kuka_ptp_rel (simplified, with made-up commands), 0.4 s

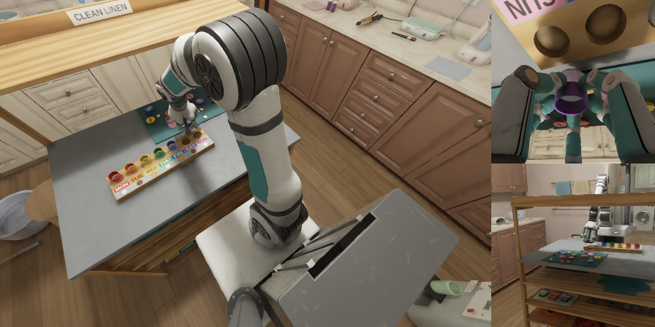R joints -6 17 112 -14 34 -5, 620 22 81, 33 -10 -94, 89 37 27, 33, tips 0 -26 147, 22 -6 147, 13 18 146, -14 21 146, -25 -8 147. Torso joints 585. Base. Camera -2 148 676, 43 -30 -85, -58 -82 0

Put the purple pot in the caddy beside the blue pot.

PTP_REL {A1 -5.93, A2 -3.61, A3 4.67, A4 -1.48, A5 2.97, A6 8.19}
GRIP(18.5)
SET_ring({ring_x -0.4, ring_y -1.1, ring_z -0.2})
